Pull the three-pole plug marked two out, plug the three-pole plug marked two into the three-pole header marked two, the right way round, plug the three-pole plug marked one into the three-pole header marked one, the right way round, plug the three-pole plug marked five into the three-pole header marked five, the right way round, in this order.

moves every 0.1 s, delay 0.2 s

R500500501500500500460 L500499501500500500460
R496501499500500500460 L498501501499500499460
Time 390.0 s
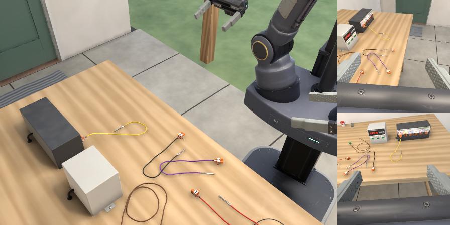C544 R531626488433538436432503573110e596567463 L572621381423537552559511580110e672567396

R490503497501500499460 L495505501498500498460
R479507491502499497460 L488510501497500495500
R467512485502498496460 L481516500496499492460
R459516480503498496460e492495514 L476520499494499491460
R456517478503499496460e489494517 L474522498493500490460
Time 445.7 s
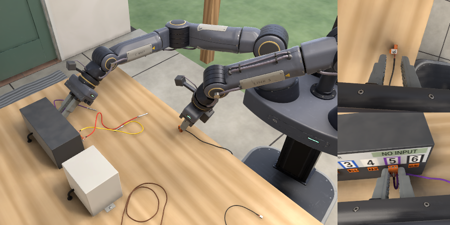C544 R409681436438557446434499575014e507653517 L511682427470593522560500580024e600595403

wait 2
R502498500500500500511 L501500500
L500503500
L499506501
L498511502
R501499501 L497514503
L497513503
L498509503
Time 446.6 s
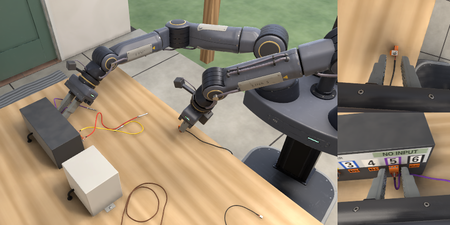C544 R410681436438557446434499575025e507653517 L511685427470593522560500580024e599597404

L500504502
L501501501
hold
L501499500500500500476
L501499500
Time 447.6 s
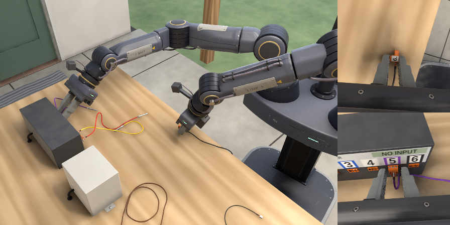C544 R409681436438557446434499575025e507653517 L509690428470593522560500580014e596600404

hold
hold
hold
R502499501500499500500
hold
hold
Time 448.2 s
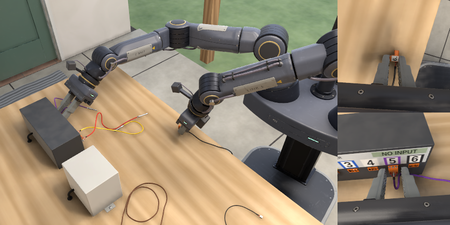C544 R409681436438557446434499575025e507653517 L509690428470593522560500580013e596600404

hold
R507494505 L501492500
R513489509 L502483500
R519483511501499501500 L505474498501500500500
R524480507502497503500 L509468495503500501500
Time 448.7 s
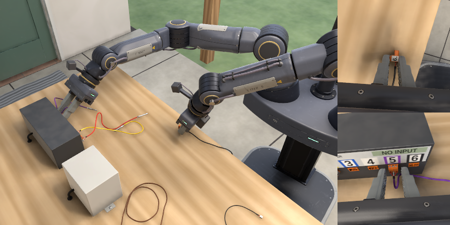C544 R410681437439558446433499574025e507653519 L509689428470593522560500580013e597600404

R529477497504493505500 L515463490505501501500
R533475487506489508500 L520457486507501501500
R537473481507487510500 L522454483509502502500
R539473480508486511500e504485507 L521453481510502502500
R540472479508486511500e504485506 L519451479510502502500e527491473
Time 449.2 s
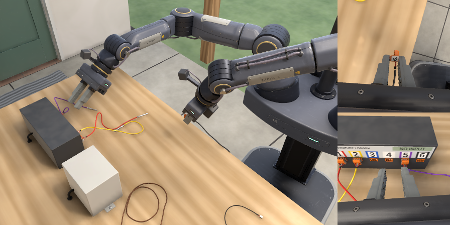C544 R423671438440556443427490568025e511645528 L514672424469591528560496580013e606591399

R540471479508485511500e504483504 L516450477510502502500
R539472480508486511500e504482503 L514452477510502502500
R540472480508485511500e503483501 L512452476510503502500
R540472480508485512500 L510451474510503502500
R539473482508486511500 L509453474510502502500
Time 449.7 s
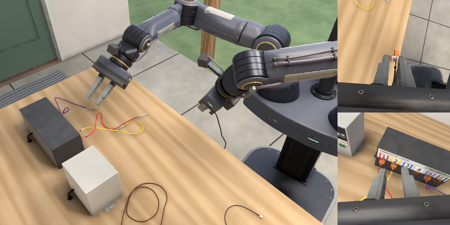C544 R442657427444553437417467545025e514636532 L523648413467583544563485576013e620586387

R539472482508485511500 L508452472511501502500
R540472481507485511500 L507452471511502502500
R539473482507485512500e501486494 L506455469511501502500
R539473483507485512500 L505458468512500502500
R539473483507485511500 L506466469512499501500
